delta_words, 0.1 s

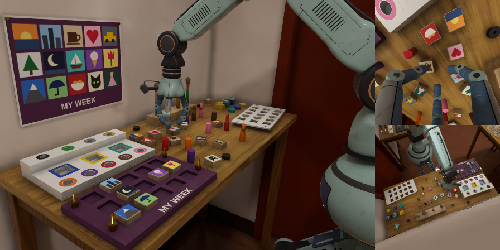R -46 300 894, -1 100 0, 12 0 99, 47, tips 0 -32 147, 27 16 147, -27 15 146. Base. Camera 370, 1 33 94, 100 -4 0

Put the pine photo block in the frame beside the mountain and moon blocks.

R right 20 away 57 ccw 5 open 1t500500500i500499500m500500500
